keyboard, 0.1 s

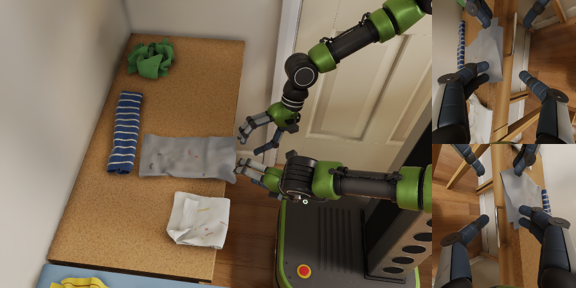R 68 932 644, -74 52 -43, -60 -79 8, 50, tips 0 -34 146, 12 33 146, -12 33 146. L 55 934 549, -64 55 54, 60 79 -9, 51, tips 0 35 145, 12 -33 146, -12 -33 146. Base. Camera 1697, -2 82 57, 100 3 0

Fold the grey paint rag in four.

R> a6 f2 j1 z4 L> a6 f2 j1 z4
